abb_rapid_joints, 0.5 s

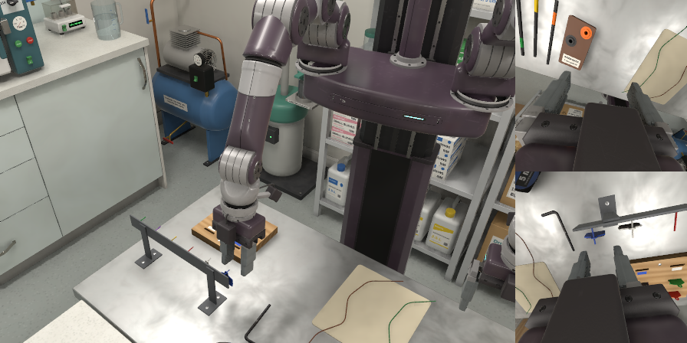R joints -4 56 19 72 0 26 15, 559 -152 90, 12 1 -99, -19 -98 -3, 40. L joints 16 45 19 82 0 34 -16, 495 312 145, 0 0 -100, 0 -100 0, 94. Torso joints 881. Base. Camera 1103 186 781, -71 -38 -59, -47 88 0
T_ROB_R: MoveAbsJ [-4.3,55.8,19.2,71.8,-0.1,26.3,15.2], vmax, fine, tool0;
T_ROB_R: g_MoveTo 40.4;
T_ROB_L: MoveAbsJ [15.9,45.1,18.7,82.4,0.1,33.8,-15.9], vmax, fine, tool0;
T_ROB_L: g_MoveTo 94.0;
Set_torso [881.2];
Set_base [0.0,0.0,0.0];

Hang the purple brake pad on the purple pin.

T_ROB_R: MoveAbsJ [-0.4,42.2,32.6,92.6,-0.3,3.1,11.4], vmax, fine, tool0;
T_ROB_L: MoveAbsJ [15.9,45.2,18.7,82.3,0.1,33.8,-15.9], vmax, fine, tool0;
